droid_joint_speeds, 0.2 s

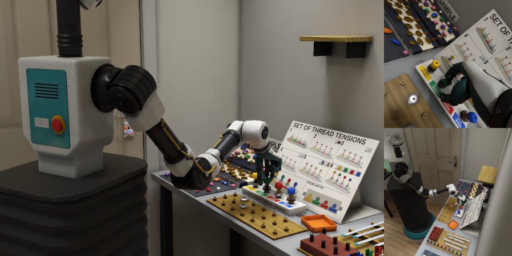R joints 32 10 78 7 -72 3, 608 -313 82, 0 0 -100, 100 -9 0, 44, tips 15 18 124, 24 76 125, 6 78 126, -10 41 65, -21 39 60. Torso joints 422. Base. Camera -954 -917 617, 85 49 -20, 50 -87 -1

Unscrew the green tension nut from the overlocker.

[-0.06, -0.17, 0.12, -0.26, -0.05, 0.16, 0.55, 0.000, 0.000, 0.000, 0.000, 0.000, 0.000, 0.004, -0.009, 0.002, 0.000, -0.005, 0.004, 0.000, 0.000, 0.000, 0.000, 0.000, 0.000, 0.00]
